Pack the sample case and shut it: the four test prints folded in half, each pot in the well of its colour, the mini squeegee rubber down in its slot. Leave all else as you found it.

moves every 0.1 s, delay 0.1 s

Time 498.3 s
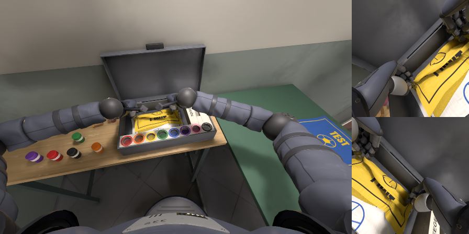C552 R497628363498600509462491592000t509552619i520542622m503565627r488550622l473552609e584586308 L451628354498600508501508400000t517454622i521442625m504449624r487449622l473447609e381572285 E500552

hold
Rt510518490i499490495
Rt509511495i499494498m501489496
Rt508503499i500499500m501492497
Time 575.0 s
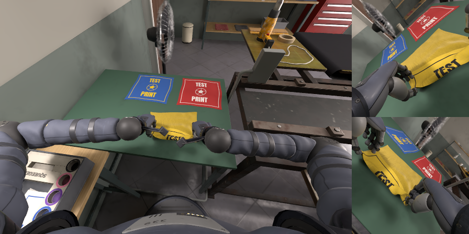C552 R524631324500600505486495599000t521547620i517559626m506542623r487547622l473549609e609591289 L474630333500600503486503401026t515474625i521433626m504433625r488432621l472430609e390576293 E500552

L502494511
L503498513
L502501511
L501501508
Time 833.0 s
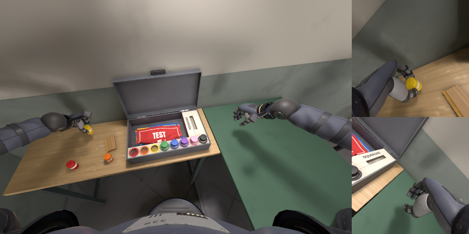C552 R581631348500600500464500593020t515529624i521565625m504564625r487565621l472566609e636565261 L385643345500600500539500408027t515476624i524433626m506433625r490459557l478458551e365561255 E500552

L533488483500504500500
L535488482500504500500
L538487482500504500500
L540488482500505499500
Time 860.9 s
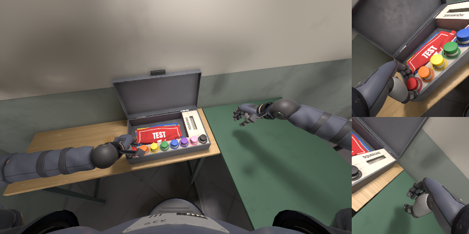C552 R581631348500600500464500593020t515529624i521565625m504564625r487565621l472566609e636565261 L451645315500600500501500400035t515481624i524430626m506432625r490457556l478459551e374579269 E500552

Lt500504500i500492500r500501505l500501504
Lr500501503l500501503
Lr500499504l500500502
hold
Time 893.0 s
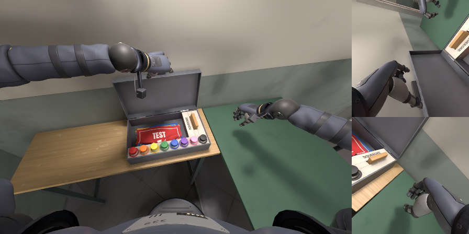C552 R581631348500600500464500593020t515529624i521565625m504564625r487565621l472566609e636565261 L484580376487571569403506475064t515508624i515401626m506457574r490460566l478461560e397534302 E500552

L494496505504505506500
L496496504503503504500
L498499502502501503500
Le500496499
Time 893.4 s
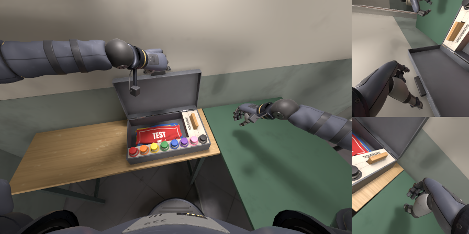C552 R581631348500600500464500593020t515529624i521565625m504564625r487565621l472566609e636565261 L482578378485567573402500480064t515508624i515401626m506457574r490460566l478461560e396532302 E500552

hold
hold
L500501501t500496500i500501500
L499504504i500502500
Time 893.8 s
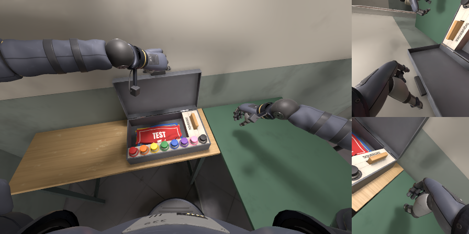C552 R581631348500600500464500593020t515529624i521565625m504564625r487565621l472566609e636565261 L482578378485567573402499480064t515508624i515401626m506457574r490460566l478461560e397531302 E500552

L499507507
L498508509i500498499
L498510511i500496498
L498512513i500496498
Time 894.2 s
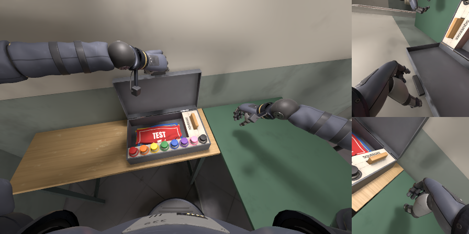C552 R581631348500600500464500593020t515529624i521565625m504564625r487565621l472566609e636565261 L482582382485567573402499480057t515504624i515407627m506457574r490460566l478461560e398533303 E500552

L498511512t500497501i500494499
L498509510t500490501i500501500m500500498r500500498l501499498
L499506507t499500500i500496498m500500499r500500499l501500500
L499504504t500503499i500497498m500500501
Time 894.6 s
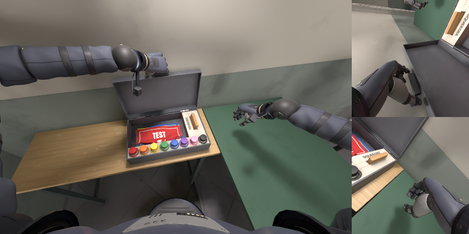C552 R581631348500600500464500593020t515529624i521565625m504564625r487565621l472566609e636565261 L481586386485567573402499480050t515498625i515408627m506456573r490460565l479461559e400535305 E500552

L499502502t500501500m500500501l500500501
Lt500494501i500499500m500500499r500500499l500500499
Lt500492501i500501500m500500497r500500498l500500498
Lt500493500i500502500m500500497r500500497l500500497
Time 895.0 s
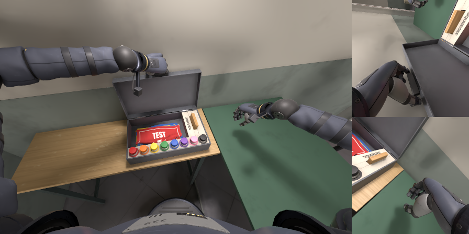C552 R581631348500600500464500593020t515529624i521565625m504564625r487565621l472566609e636565261 L481587387485567573402499480050t515496626i515407627m506456573r490460565l479461559e400536305 E500552

Lt500495500i500503500m500500497r500500497
Lt500509499i500495498m500500503r500500502l500500502
Lt500508499i500497498m500500503
hold
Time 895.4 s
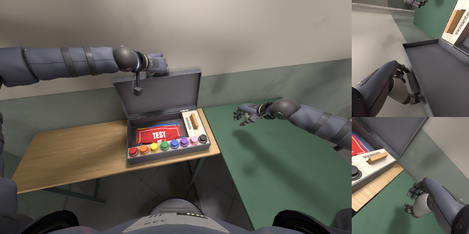C552 R581631348500600500464500593020t515529624i521565625m504564625r487565621l472566609e636565261 L481587387485567573402499480054t515500625i515406626m506457573r490460565l479461559e400536305 E500552

Lt500503499i500503499
Li500505500
Lt500501500i500506500
Li500506500
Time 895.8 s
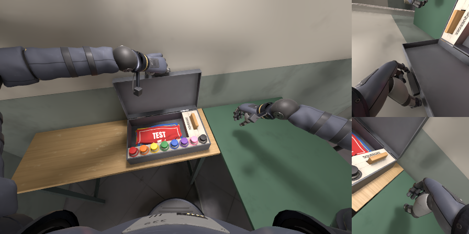C552 R581631348500600500464500593020t515529624i521565625m504564625r487565621l472566609e636565261 L481587387485567573402499480054t515502624i515409625m506456574r490460566l479461560e400536305 E500552

Li500506500
Lt500495501i500504501
Lt500488501i500510500m500500498r500499498l500500498
Lt501481501i501516500m500500497r500500497l501500497
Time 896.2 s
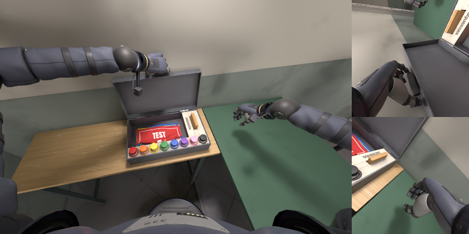C552 R581631348500600500464500593020t515529624i521565625m504564625r487565621l472566609e635565261 L481587387485567573402499480048t515498625i515413626m506456574r490460565l478461559e400536305 E500552

Lt501484500i501517499m500500497r500500497
Lt500485499i501518498m500500497r500500497l501499497
Lm500500497r500500497
Lm500500497l500500498
Lt501486500m500500497r500500497l500500498
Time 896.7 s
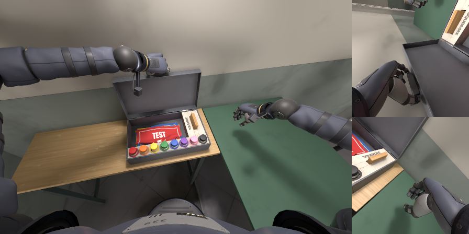C552 R581631348500600500464500593020t515529624i521565625m504564625r487565621l472566609e635565261 L481587387485567573402499480044t515494625i515415625m506456568r490460560l479460554e400536305 E500552

Lm500500497l500500498
hold
L499499498m500500497r500499498l500499498
L500498495
L500498490499500499500
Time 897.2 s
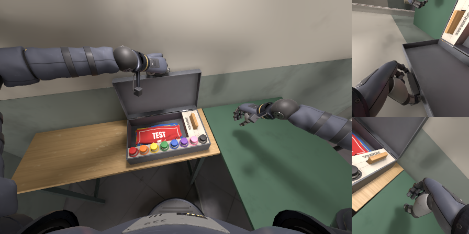C552 R581631348500600500464500593020t515529624i521565625m504564625r487565621l472566609e635565261 L481587386485567573402499480044t515494625i515415625m506456565r490459558l479460552e400536305 E500552

L501497486m500499498r499499499l500499499
L502497481498500500500
L503497477498500500500
L503498475498500499500r500499499e493496494
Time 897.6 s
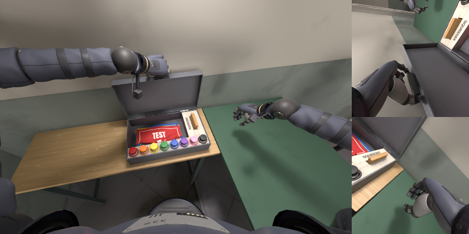C552 R581631348500600500464500593020t515529624i521565625m504564625r487565621l472566609e635565261 L483586379485569571402499480044t515494625i515415625m506455562r490458557l478458551e397535303 E500552

L503499475498500499500
L504501475497500500500
L504502474
L504503474498500499500
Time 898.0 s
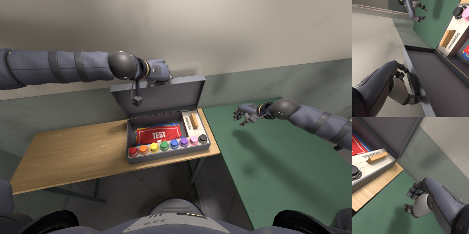C552 R581631348500600500464500593020t515529624i521565625m504564625r487565621l472566609e635565261 L485585369486570569402499480044t515494625i515415625m506455562r490458556l478458551e396535302 E500552

L504504475497500499500
L503505476
L503507476497500500500
L503507478
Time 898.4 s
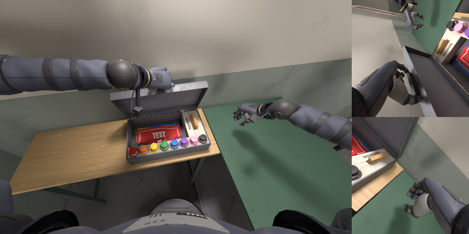C552 R581631348500600500464500593020t515529624i521565625m504564625r487565621l472566609e635565261 L487587359486572568402500480044t515494625i515414625m506455562r490458556l478458551e394536301 E500552

L502507481498500499500
L501506485498500499500e499499499
L501505489e500499500
L500504494
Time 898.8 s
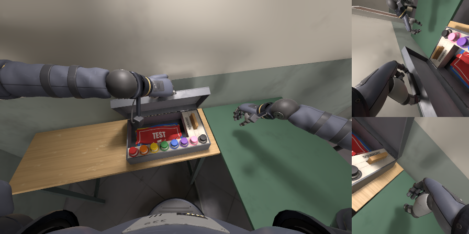C552 R581631348500600500464500593020t515529624i521565625m504564625r487565621l472566609e635565261 L488590351487574565402500480044t515494625i515414625m506455562r490458556l478458551e393537301 E500552

L499502498
hold
hold
L499502497499500500500
L500503493
